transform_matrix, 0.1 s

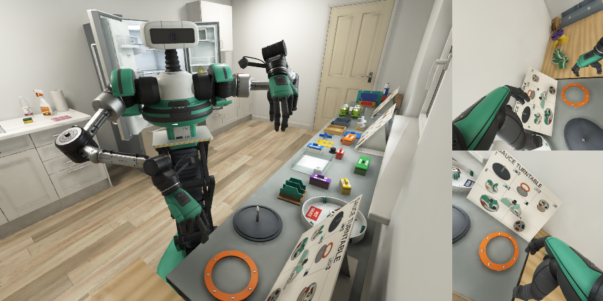R 527 -31 192, -1 -1 -100, 82 57 -1, 75, tips 15 2 124, 23 90 126, 6 93 125, -10 40 66, -21 39 59. L 445 265 466, 0 2 -100, -98 22 1, 75, tips 15 -2 125, 24 -90 126, 6 -93 125, -10 -40 66, -22 -39 60. Base. Camera 1007 -52 674, -87 24 -43, 28 96 -4
right matrix: -0.566 0.824 -0.013 0.527 0.824 0.566 -0.005 -0.031 0.003 -0.013 -1.000 0.192; gripper: 0.075; thumb: 0.015 0.002 0.124; index: 0.023 0.090 0.126; middle: 0.006 0.093 0.125; ring: -0.010 0.040 0.066; little: -0.021 0.039 0.059
left matrix: -0.220 -0.975 -0.003 0.445 -0.975 0.220 0.021 0.265 -0.019 0.007 -1.000 0.466; gripper: 0.075; thumb: 0.015 -0.002 0.125; index: 0.024 -0.090 0.126; middle: 0.006 -0.093 0.125; ring: -0.010 -0.040 0.066; little: -0.022 -0.039 0.060
base: 0.000 0.000 0.000

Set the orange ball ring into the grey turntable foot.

right matrix: -0.566 0.825 -0.012 0.525 0.825 0.566 -0.005 -0.025 0.002 -0.012 -1.000 0.176; gripper: 0.055; thumb: 0.015 0.012 0.124; index: 0.024 0.079 0.126; middle: 0.006 0.081 0.125; little: -0.021 0.039 0.060
left matrix: -0.373 -0.928 0.010 0.460 -0.927 0.374 0.021 0.249 -0.023 -0.001 -1.000 0.416; gripper: 0.054; thumb: 0.015 -0.014 0.124; index: 0.024 -0.079 0.126; middle: 0.006 -0.081 0.125; little: -0.021 -0.039 0.060
